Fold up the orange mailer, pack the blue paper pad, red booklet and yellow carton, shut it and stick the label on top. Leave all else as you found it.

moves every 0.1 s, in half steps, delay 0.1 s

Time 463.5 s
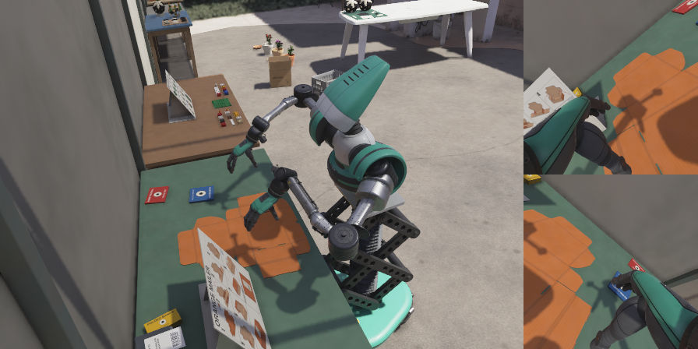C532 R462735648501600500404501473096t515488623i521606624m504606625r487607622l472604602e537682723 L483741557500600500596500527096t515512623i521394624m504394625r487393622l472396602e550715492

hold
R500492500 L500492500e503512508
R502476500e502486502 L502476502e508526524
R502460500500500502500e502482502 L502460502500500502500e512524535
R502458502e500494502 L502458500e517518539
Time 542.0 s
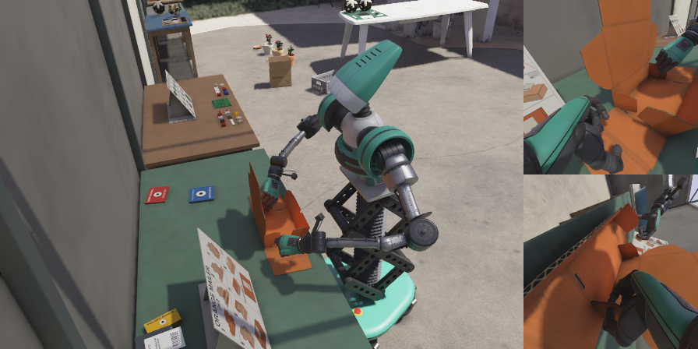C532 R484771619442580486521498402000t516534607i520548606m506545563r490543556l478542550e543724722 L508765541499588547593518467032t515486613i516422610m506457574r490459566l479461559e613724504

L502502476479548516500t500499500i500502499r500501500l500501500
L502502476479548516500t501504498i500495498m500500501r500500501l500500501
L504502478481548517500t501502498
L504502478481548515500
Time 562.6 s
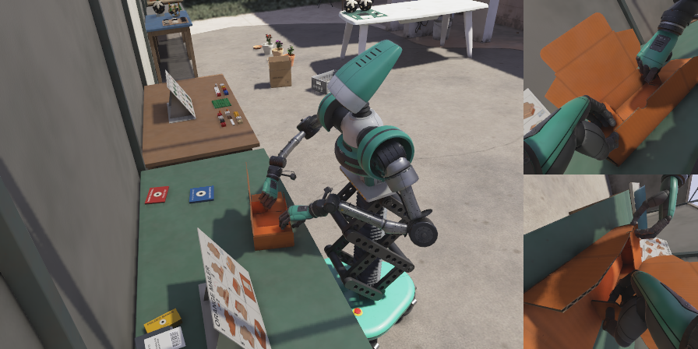C532 R482771618442580485521497402000t516534607i520548607m506545563r490543556l478542550e543725721 L511760571468594515592534481016t516464621i520436624m504429624r488424622l473426609e626742529

L498506500499504492500i501498501m500501501r500510499l500505500
Lt500503501i501500500m500502500r500509499l500503500
L500506498500500496500l500503500
Lt500502500
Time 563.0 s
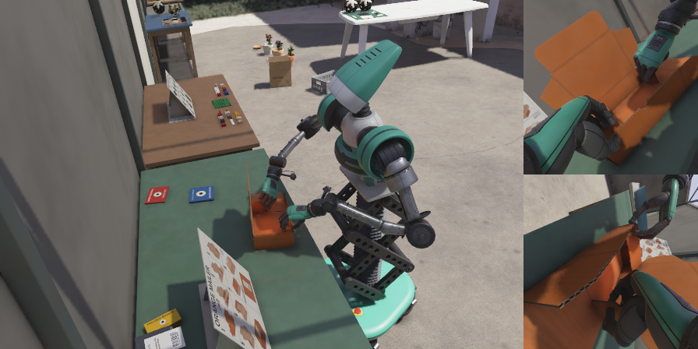C532 R482771618442580485521497402000t516534607i520548607m506545563r490543556l478542550e543725721 L511760571472595515593531478022t516470624i521434625m504431625r488430623l473434609e623742527

hold
hold
hold
Lt499501500
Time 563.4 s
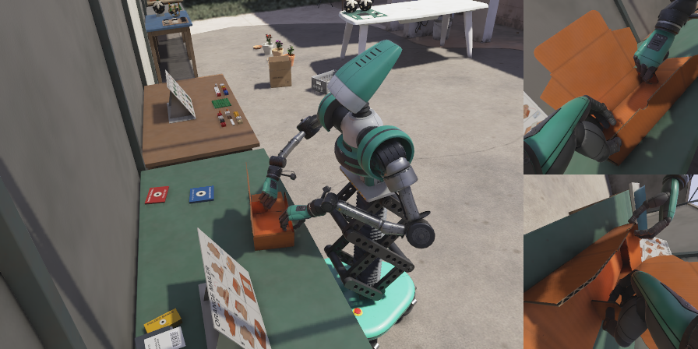C532 R482771618442580485521497402000t516534607i520548607m506545563r490543556l478542550e543725721 L511760571472595515593531478024t516472624i521435625m504432625r488431623l473435609e623742527

L502508498504506500500i500499500
L502508498512514501500
L502506496518520503500
L502506496518524505500
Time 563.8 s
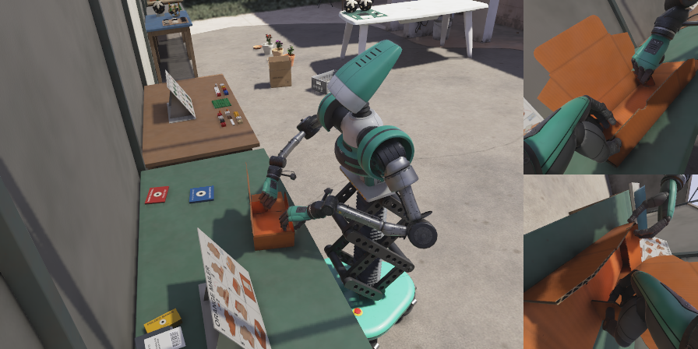C532 R482771618442580485521497402000t516534607i520548607m506545563r490543556l478542550e543725721 L511761571472593522590533473025t515473624i521434625m504432625r488434622l473435609e623740524

L500506496519524507500
L498504496521524507500r500501500
L498504496516518505500
hold
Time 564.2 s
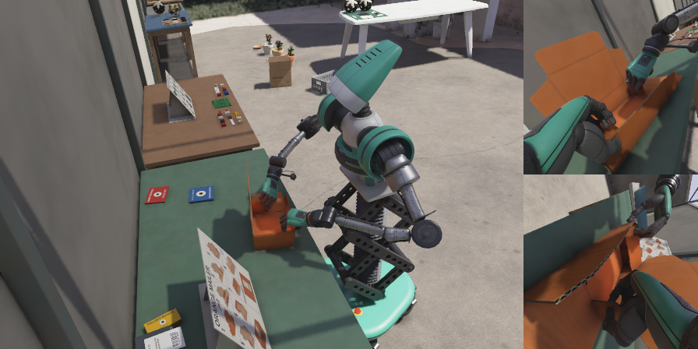C532 R482771618441580485521497402000t516534607i520548607m506545563r490543556l478542550e543725721 L511761571473588539583542463026t515473624i521434625m504432625r488436622l473435609e622730511

L498502498
hold
hold
hold
R500512500 L496500498502500502500m500499500l500499500
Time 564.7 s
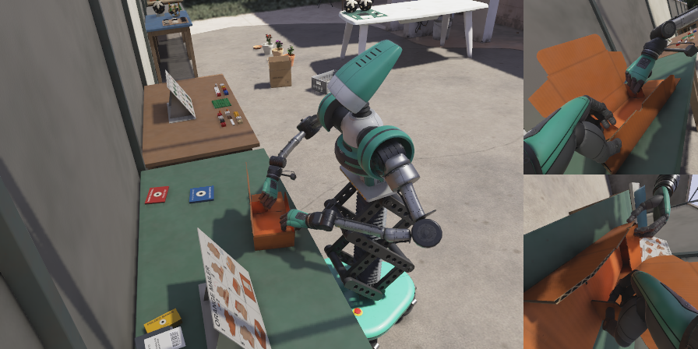C532 R482771618441580485521497402000t516534607i520548607m506545563r490543556l478542550e543725721 L511761571473587541582544462026t515473624i521434625m504432625r488436622l473435609e621727509

R498512500 L492498499502500504500t500502501i500498501r499497500l500496500
R496512500 L492498499502500506500t500504501i500496501m500497501r500495500l500492500
R494512498 L492496501502502506500t500504500i500495500m500497500r500495500l500492500
L492500501502508502500i500497500m500498500r500494500
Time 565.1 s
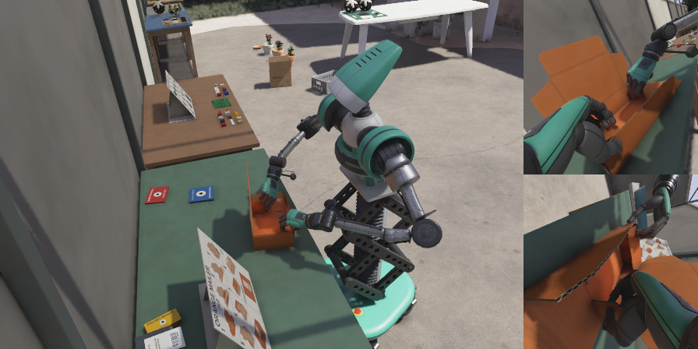C532 R482771618442580485521497402000t516534607i520548607m506545563r490543556l478542550e543725721 L510760571470586542580546463030t515476625i521432625m504431625r488433622l473432610e621727509

L492500501502512500500r500495500e479486481
L494502500502514500500r499496500
L494500500500514500500t499500500
R498512502 L494502502498508496500
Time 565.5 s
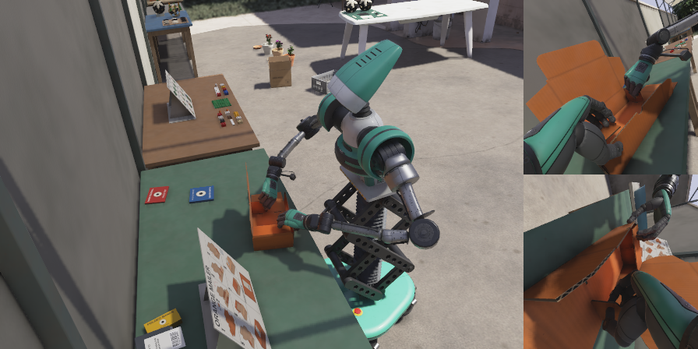C532 R481771618442580485521497402000t516534607i520548607m506545563r490543556l478542550e542725721 L510760571472585545577548457035t516479624i521429625m504429625r488427622l473426609e617725506

L494502502495502492500t499499500
L496504502495500488500e481494491
L496504500495500488500t499498500r500501500
L496504500495500492500t499498500
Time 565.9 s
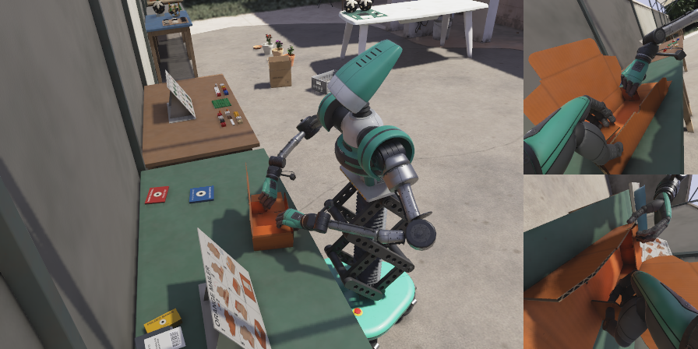C532 R481771618442580485521497402000t516534607i520548607m506545563r490543556l478542550e542725721 L509760572478587544577543453036t515479624i521429625m504429625r487426622l473426609e614724504

Lt499498500r501502500
hold
Lr500502499
L498502500500500498500t499498499r500503499
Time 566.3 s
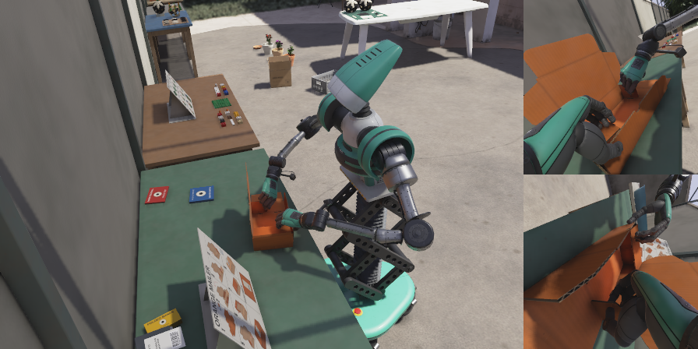C532 R481771618442580485521497402000t516534607i520548607m506545563r490543556l478542550e542725721 L509760572481589542579540453035t515479625i521429625m504429625r488426622l473426609e612724504

L494504500495502490500
L492506501491504485500
L490508501489504481500t499498500r500503500
L490506503488504479500
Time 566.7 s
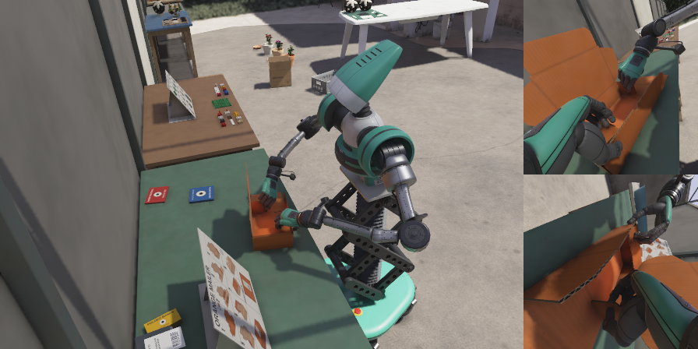C532 R481771618442580485521497402000t516534607i520548607m506545563r490543556l478542550e542725721 L509761572488592538580532450034t515478624i521429625m504429625r488428621l473426609e609725504

L492506503486504479500
L492508501487502481500r500501501
L492510501487500483500r500500501
L494510500485498483500
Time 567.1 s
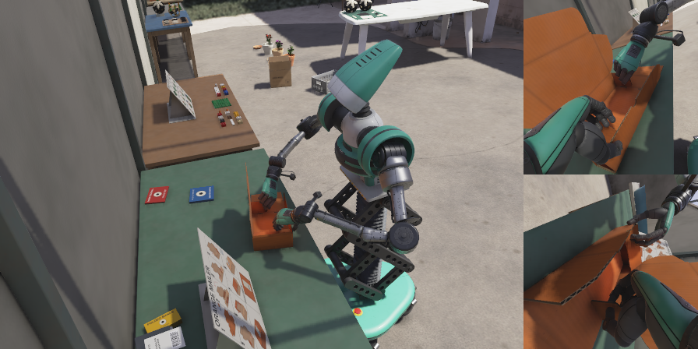C532 R481771618442580485521497402000t516534607i520548607m506545563r490543556l478542550e542725721 L508762572502596529583515446034t515477624i521429625m504429625r488430621l473426609e601727505

L494510500483498483500
L494512500483500483500r499499501
L494514500483500483500t499500500
L496514500485500485500
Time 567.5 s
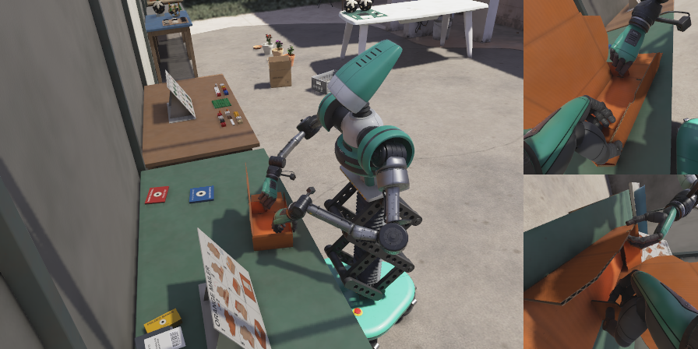C532 R481771618442580485521497402000t516534607i520548607m506545563r490543556l478542550e542725721 L507764572514598517584498446034t515477624i521429625m504429625r488429622l473426609e593729507

L496508500489500491500r500499500
L498504498
hold
Lr500499499l498500500
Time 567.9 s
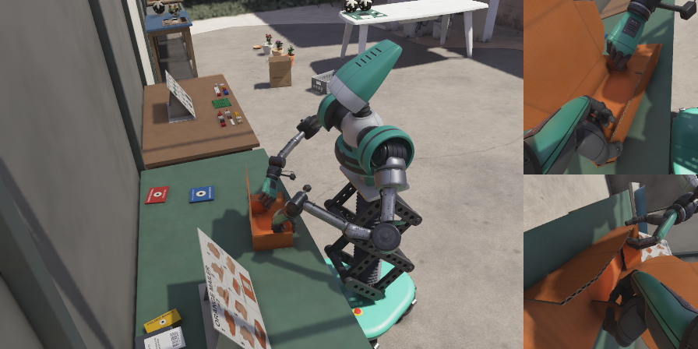C532 R481771618442580485521497402000t516534607i520548607m506545563r490543556l478542550e542725721 L507765572519598510583489446034t515478624i521429625m504429625r488428622l474426609e588730508

Lt499502500i500497500m500497500r500497499l498497500
L495502492502504498500t498509500i500492500m500491500r500492499l498491499
L495504486502508500500t499511500i500492500r500492500l497490499
L499504482502518506500t499510500l498491499
L507504479505528510500t500507500r500497501
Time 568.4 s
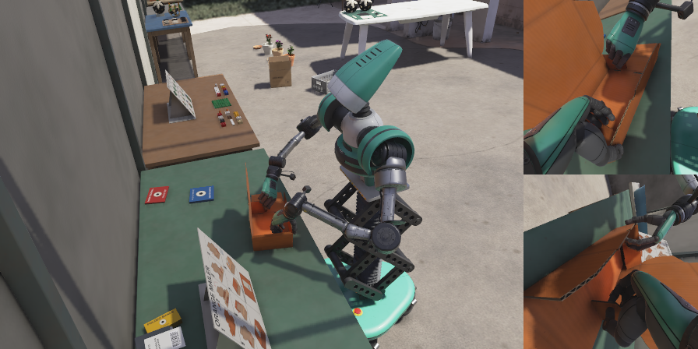C532 R481771618442580485521497402000t516534607i520548607m506545563r490543556l478542550e542725721 L507766571520598510582490443048t514485624i521422625m504422625r488421621l473418609e588729508

L508504477509534509500t501500500
L508506477511536509500l500502501
L505506480511536509500t501497500r499502500l501503501
L501506482513534507500l501503501
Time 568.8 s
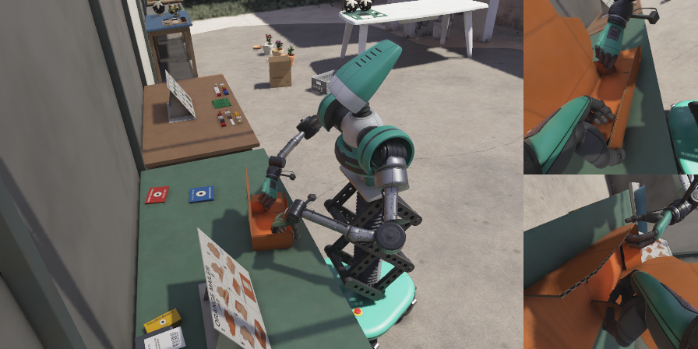C532 R481771618442580485521497402000t516534607i520548607m506545563r490543556l478542550e542725721 L509766567515598511566498425054t514489624i521420625m504420625r488416622l472414608e591727505

L493506480515534507500r499504499l501503500
L484508479517534507500t500499500r500505499l500503500
L481508479516534505500r500505499
L477508482518532503500r500505500
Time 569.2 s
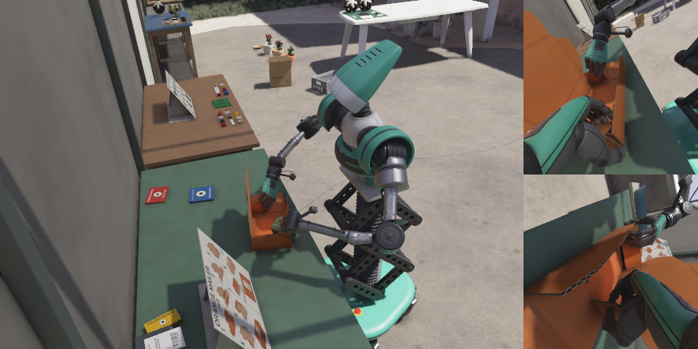C532 R481771618442580485521497402000t516534607i520548607m506545563r490543556l478542550e542725721 L508768563513598518544510411052t515487624i521420625m504420625r487417622l473417609e589727506

L477510486518530499500
L481510487516528497500
L483508493512518495500l500499500
L486506497510508493500
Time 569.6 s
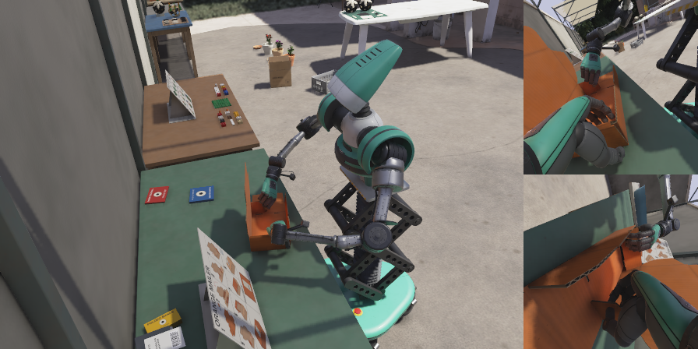C532 R481771618442580485521497402000t516534607i520548607m506545563r490543556l478542550e542725721 L504769560518595527522523405052t515487624i521420625m504420625r488419622l473418609e579730511

L492506499506502496500
hold
hold
hold
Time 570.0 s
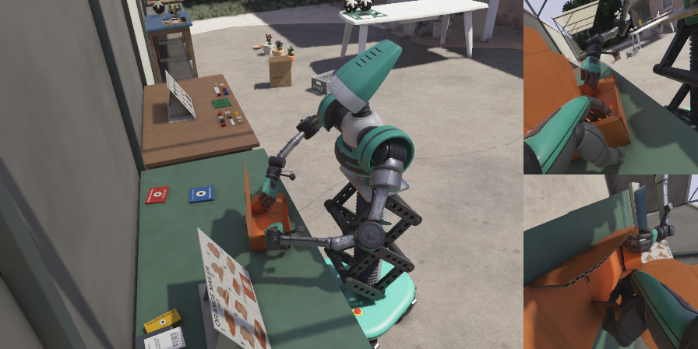C532 R481771618442580485521497402000t516534607i520548607m506545563r490543556l478542550e542725721 L502770560521593531519527406052t515487624i521420625m504420625r488419622l473417609e576730513

L494500494500504498500t500495500i500505500m500505500r500501500l500506500
L491500491500508498500r499500500
L492500495500506500500t500495500i500505500m500505500r500501500l500506500
L496500500t500496500i500505500m500499500r500501500l500500501
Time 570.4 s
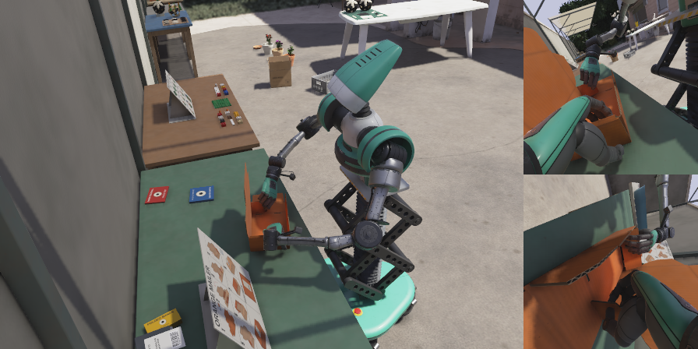C532 R481771618442580485521497402000t516534607i520548607m506545563r490543556l478542550e542725721 L501770559523592530516527405045t515483625i521425625m504422626r487419622l473421609e573730514

L498500502t500496500i500505500r501500500l500499500
L498500504t500496500i500502500
L498500504t500496500i499500500
Rt502516488 L498498504t500496500r499500500
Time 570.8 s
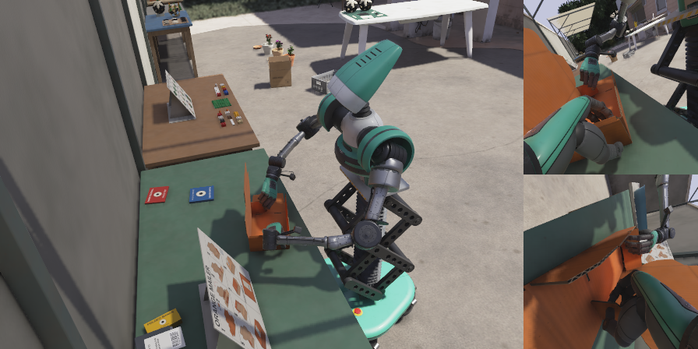C532 R481771618442580485521497402000t516534607i520548607m506545563r490543556l478542550e542725721 L501770560523593530516527405040t515479625i522427626m504421625r488420622l473421609e573730514

R498512500 L498498504t500496500
R496512500 L496500504t500496500
R494512500 L498502504498502496500t500494498i500505499m500502499r500501500l500501500
R492512501 L498504502495502490500t502478494i500512498m500506499r500503500l500502500
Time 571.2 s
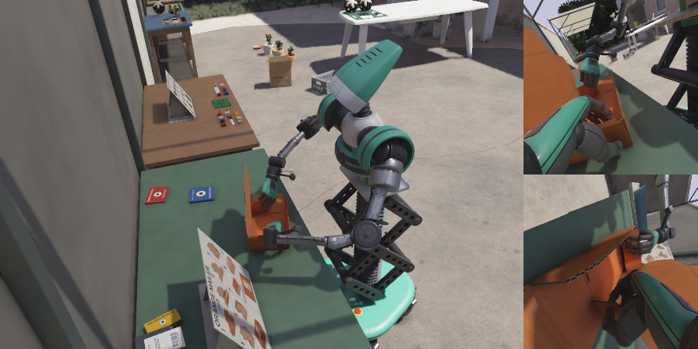C532 R481771618442580485521497402000t516534607i520548607m506545563r490543556l478542550e542725721 L501769561523593530516527405038t515477625i521426626m504421625r487419622l473421609e573730515

L498506498495502486500t504465487i500519495m500510498r501505499l500503500
L498504496495502484500t504464485i500520494m500510498r501505499l500503500
L500504498493502482500t502469486i499519494m500509498r500505499l500503500
L500504498493502482500i499520493r500504500l500504500
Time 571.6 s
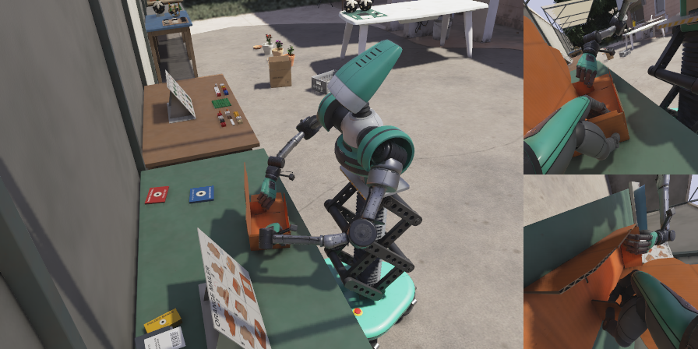C532 R480771618442580485521497402000t516534607i520548607m506545563r490543556l478542550e542725720 L502770560533591525516521404017t517464622i521434624m504430624r488425621l473423609e569729516

L500504498495502480500i499520494m500506499r500504500l499504500
L500504496494502478500t503472487i500520493m500506499r500504500l499504500
L500504494494502478500r500504500
L499506492495502480500t504470486i500520493m501506499r500503500l500503500
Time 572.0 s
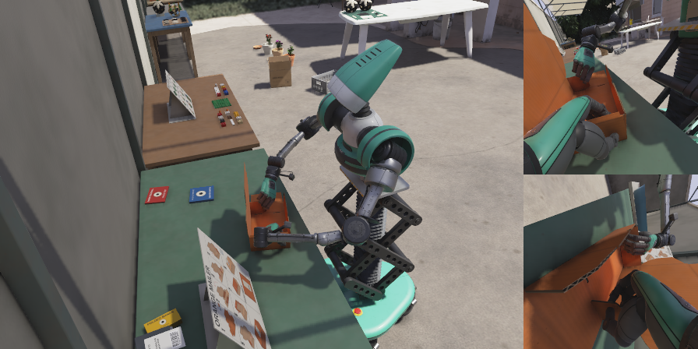C532 R480771618442580485521497402000t516534607i520548607m506545563r490543556l478542550e542725720 L502771560543588519515514402011t514463622i520439624m504435623r488430621l473427609e565728518

Lt505470486m501505499r500503500l500503500
Lr500503500
Lt505471485i500519492m500506498r500503500l500503500
Lt505470485i500520492r500503500
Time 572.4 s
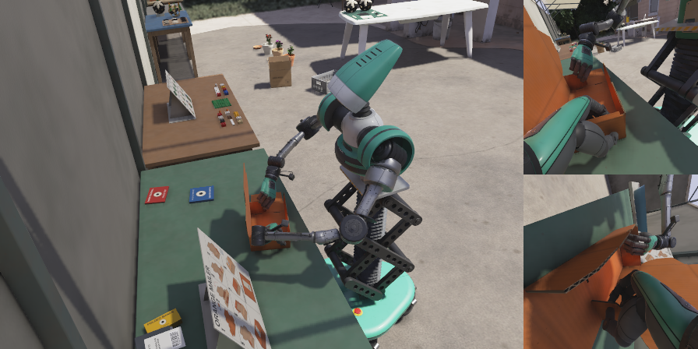C532 R480771618442580485521497402000t516534607i520548607m506545563r490543556l478542550e542725720 L502770559545588516513511401008t515461622i520439624m505437623r488433621l473430609e562727519

L502506494503494486500r500503500
Lr500503500
Lt505470484r500503499
L502510494t505472486i500517493l499501500
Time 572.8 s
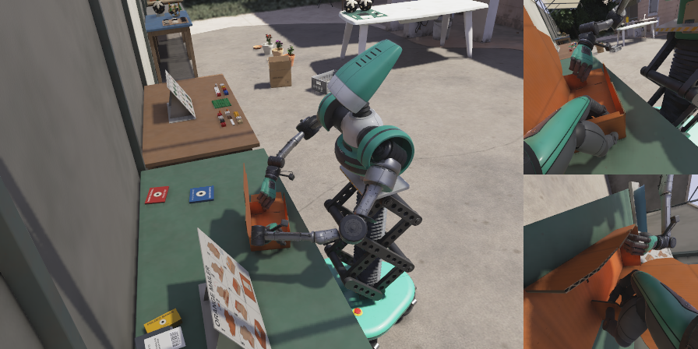C532 R480771618442580485521497402000t516534607i520548607m506545563r490543556l478542550e542725720 L502770559546588515513511401006t514460623i520440624m504438623r488437621l473431609e562727519

L502520494t504475488i500515494m500503499r500502500
L502532494t504478490i500514495m500502499r500501500
L502540494i500512496m500501500l500501500
L502548494t503479491i500511496r500501500
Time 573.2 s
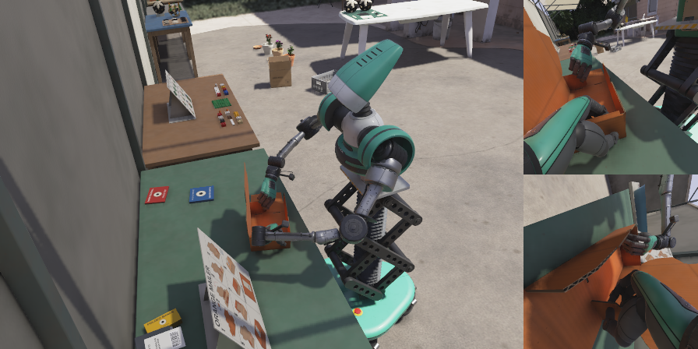C532 R480771618441580485521497402000t516534607i520548607m506545563r490543556l478542550e542725720 L502771559544588516512511401005t516461623i520442624m504440623r488438621l473431609e562727519

L504550494t502480492i500509497
R494504496 L494504496500500498500t501481492
R494504496500500498500 L494504496
L494506498505496492500
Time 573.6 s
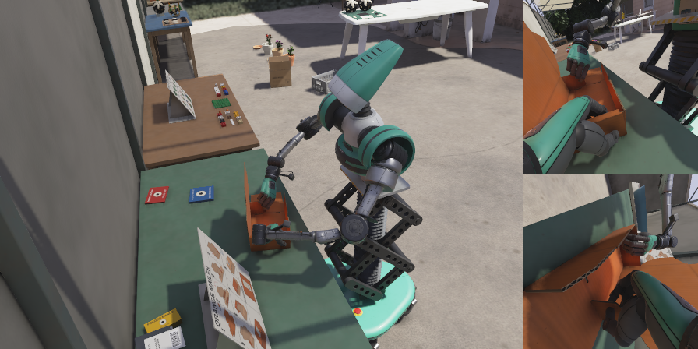C532 R480771618442580485521497402000t516534607i520548607m506545563r490543556l478542550e541725720 L501771558540591513509510401005t517459622i521440625m504439623r488438621l473432609e563727519

Li500513495m500502499r500501500
hold
hold
L500512502501494492500i499511496m500501500r500501500
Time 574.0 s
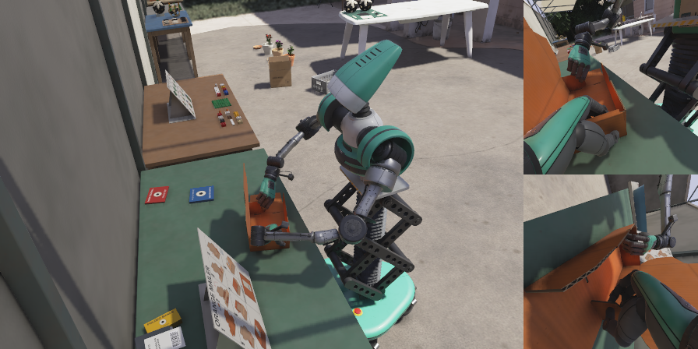C532 R479771618442580485521497402000t516534607i520548607m506545563r490543556l478542550e541725720 L501771559542590515510512401005t517459622i521441625m504439623r488439621l473432609e562727519

L500518502503492490500t500485494i499510497
L498524502505490488500t500486495i499508498m500499501
L498530500505490486500t500487496i500507498
L500538500503490484500t499487496i500505498
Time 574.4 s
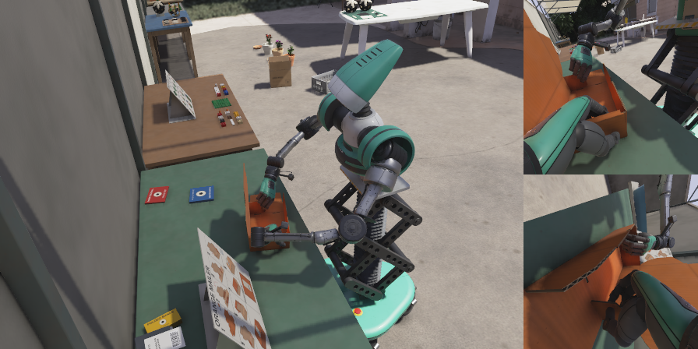C532 R479771618441580485521497402000t516534607i520548607m506545563r490543556l478542550e541725720 L501771559543589517512513402006t517462623i521443625m504439624r488440621l473432609e561727520

L500542498503488480500t499488496m500499500
Ri505481483 L500542498
L500542498503490480500t499487496i499503499m500499500
R494504496 L494504496500500498500
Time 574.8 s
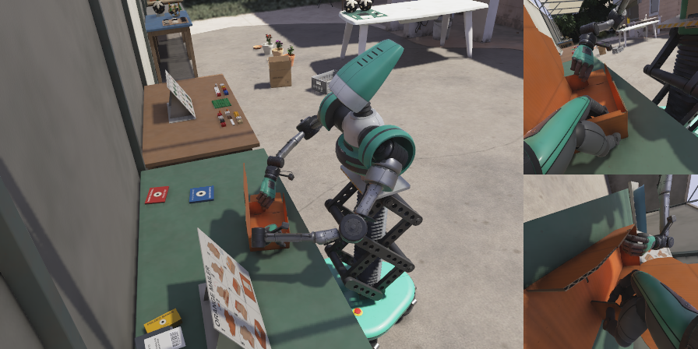C532 R479771618441580485521497402000t516534607i520548607m506545563r490543556l478542550e541725720 L501772560542589518513514402008t518464624i521444624m504438624r488440621l474432609e562727520

Lt498487496
Li500505498
Li500507498
hold
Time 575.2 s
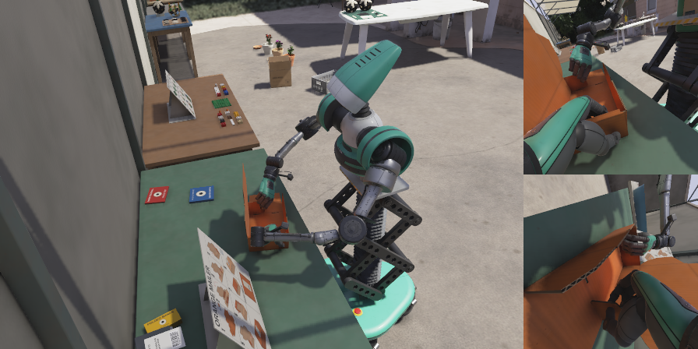C532 R478771618442580485521497402000t516534607i520548607m506545563r490543556l478542550e541725720 L500772559540590516511513401007t518462624i521442625m504437624r488440621l473432609e562727519

R500504500500500500500 Li500506498
L498506500503496490500t500493498i500503499
R502504500 L498508498505490482500t500499500i500500499
L498510496504488476500t501500500i500499500m500499500r500499500l500499500
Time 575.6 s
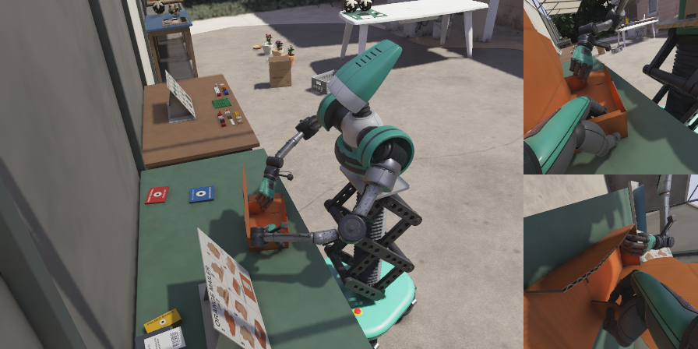C532 R478771618442580485521497402000t516534607i520548607m506545563r490543556l478542550e541725720 L500771559543589518513514402009t517464624i521443625m504437624r488440621l473432609e561727520

L498516494t501499499i500498500m500498500r500498500l500498500
L499524492503494486500t502498499i500498500r500498500l500498500
R498504498 L500528494m500501500r500499500
L502530494t502496499m500502500l499499500
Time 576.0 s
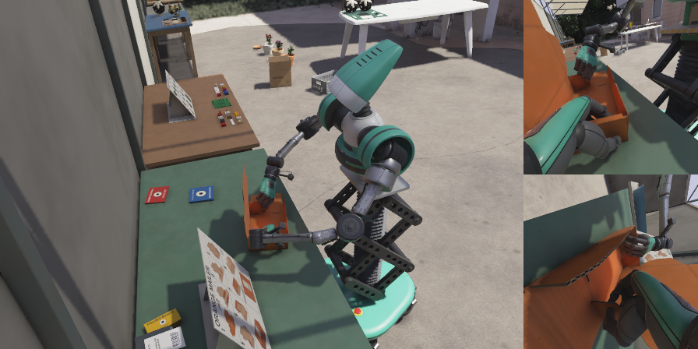C532 R479771618442580485521497402000t516534607i520548607m506545563r490543556l478542550e541725720 L499771559545587520516515402016t516469625i521441624m504436624r488438621l474430609e560727521

L504534494t502494498m500504500
L504536494
Lt502493498
Lt501492498
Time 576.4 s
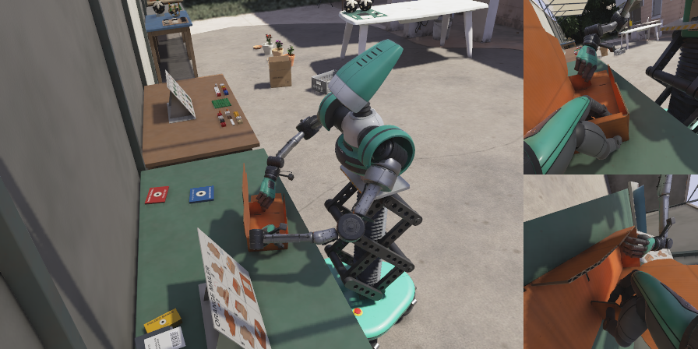C532 R479771618442580485521497402000t516534607i520548607m506545563r490543556l478542550e541725720 L499772559543588520515515402015t518469625i521440624m504440624r488438621l473429609e560727521

Lt501491498
hold
Lt498498499i500501501m500502501r500503501l499500501
L502530496t497500500i500502501
L500530496m500503501r500504500
Lt498500500i500505500m500504500r500505500
Li500505500m500504500r500505500
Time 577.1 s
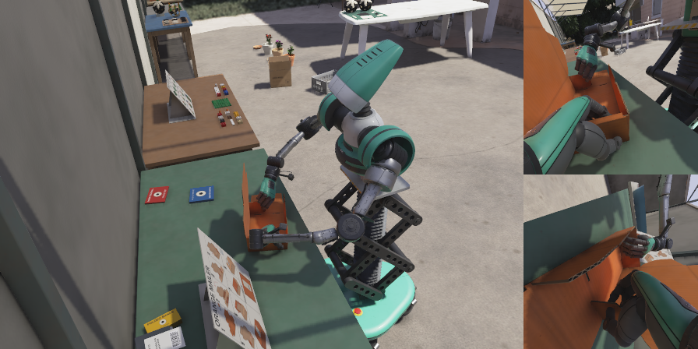C532 R479771618442580485521497402000t516534607i520548607m506545563r490543556l478542550e541725720 L498772559543588520516515402014t516471625i521442625m504442625r488441622l472428609e560727521

Li500505500m500505500r499500500
Lt499497499i500504500m500499500r500501499
Lt500485496i499505497m500502498r500503499l500501500
Lt502471490i499512494m500506497r501504499l500502500
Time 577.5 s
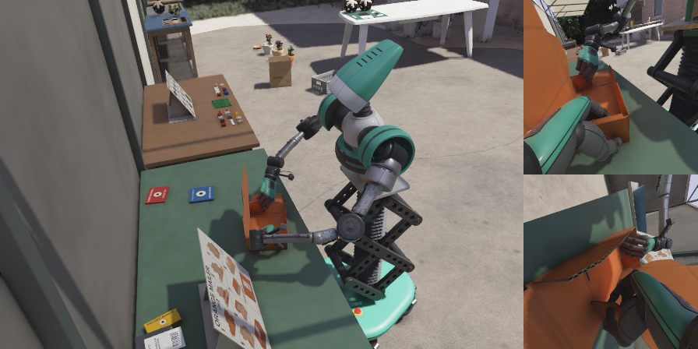C532 R479771618442580485521497402000t516534607i520548607m506545563r490543556l478542550e541725720 L498772560542588521516516403012t516472625i521446626m504445626r487442622l472428610e560727521

Lt504460481i498518490m501510495r501505498
Li499518491r501506498l501503500
L502526496t504461481m501510495
Rt503515489i505481482 L498514498
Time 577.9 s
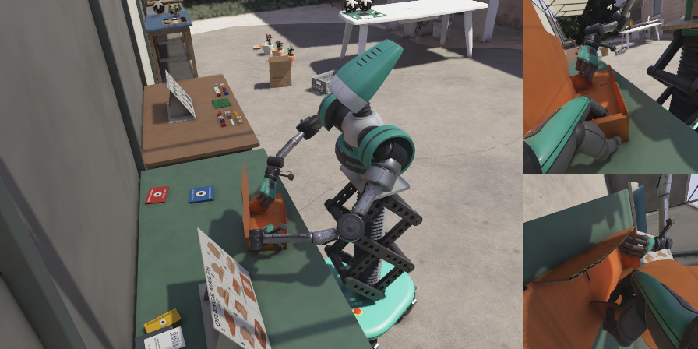C532 R479771618442580485521497402000t516534607i520548607m506545563r490543556l478542550e541725720 L498772559542588521515515402008t516469624i523448625m505445625r488443622l472430610e560727521

L496508500i499518491l500502499
L496508502
hold
Lr500503499l500501500
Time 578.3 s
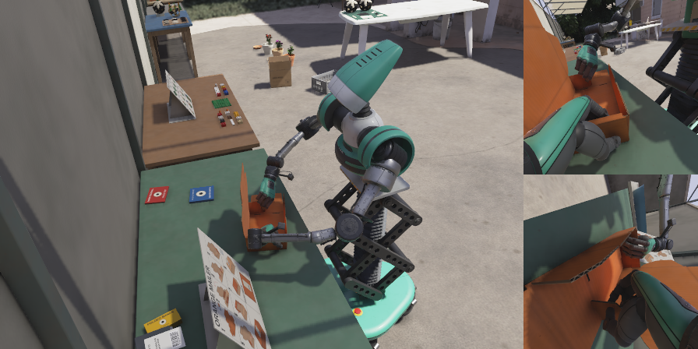C532 R479771618441580485521497402000t516534607i520548607m506545563r490543556l478542550e541725720 L498771559544587520515514402004t515469624i521450624m505449623r488447621l473432609e559727522

L498512500
hold
Lr500504499
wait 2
Lt504465484i499513493m500505497r501504498
L498514500t503471488i499510495m500503498r501503499
L498520500t502475491i500507497m500502499
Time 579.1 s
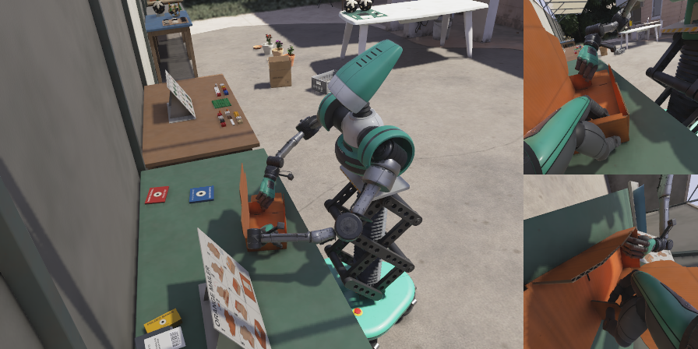C532 R479771618441580485521497402000t516534607i520548607m506545563r490543556l478542550e541725720 L498771559545587520515514402005t515469624i520450624m505449623r487447621l472433609e558726522

L496524500t502479493i502506498m500501499r500502499
L496530498t502481494i500505498m500501500
L496532498t502482495i500504499
L498532498t501483495i500503499m499500500r500501500
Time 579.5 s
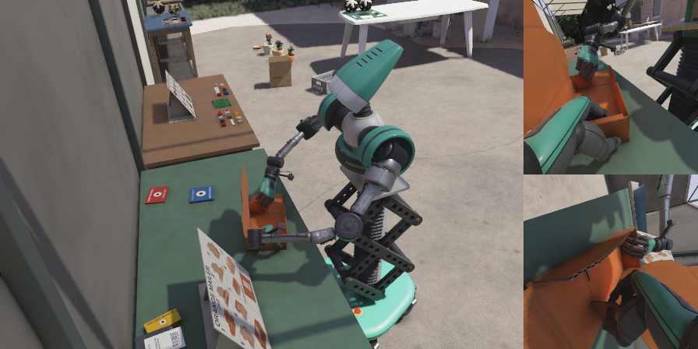C532 R479771618441580485521497402000t516534607i520548607m506545563r490543556l478542550e541725720 L498772559544588520515515402006t515470625i520451624m504448624r487447621l473433609e558726522

Lt501484495i500502499
hold
Lt500485496m501500500
Li500502499r500502499
L498536498
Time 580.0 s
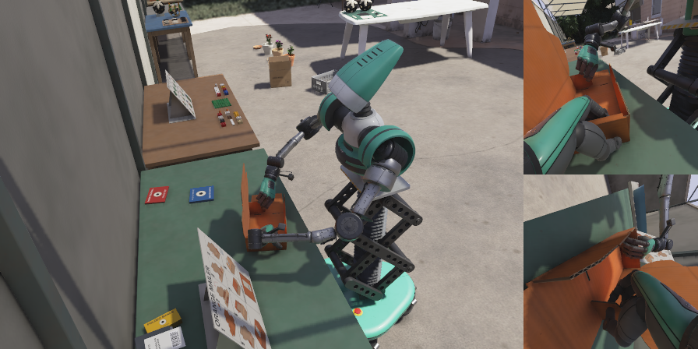C532 R479771618441580485521497402000t516534607i520548607m506545563r490543556l478542550e541725720 L497772559542588520515515402007t516471625i520450624m504448624r487447622l473433609e559727522

L500540498t500486496
L500542498i500501499
R494504498 L494504498500500498500
L492504499500500498500
